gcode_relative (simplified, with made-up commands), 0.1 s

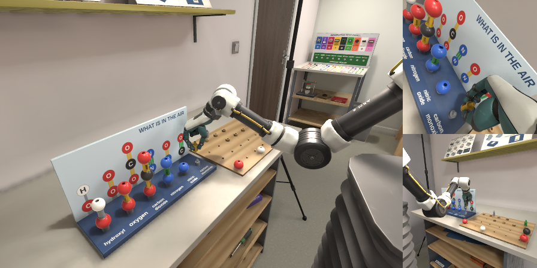R 591 -258 107, 0 0 -100, 99 17 0, 11, tips 15 33 123, 23 59 125, 5 59 125, -10 43 56, -22 42 51. Base. Camera 338 391 520, 29 -84 -46, -95 -32 -2

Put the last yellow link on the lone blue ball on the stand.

G91 G1 X4.8 Y15.5 Z0.8 A0.2 B-0.2 C1.1 S0.0
